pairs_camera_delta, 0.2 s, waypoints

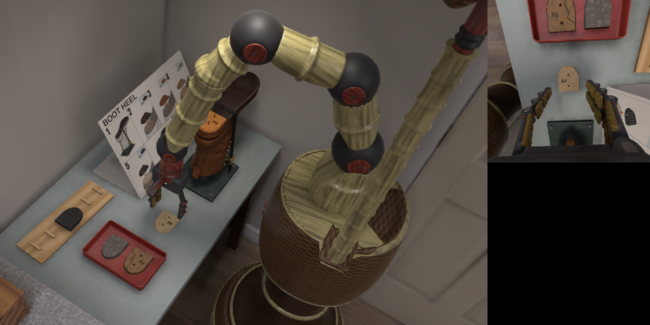R -228 133 1533, -15 62 77, -86 -46 21, 77. Camera 1372, 16 -62 -76

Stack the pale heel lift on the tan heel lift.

position x=-5 y=+17 z=+18 rotation rx=-0.4 ry=-0.6 rz=+0.4
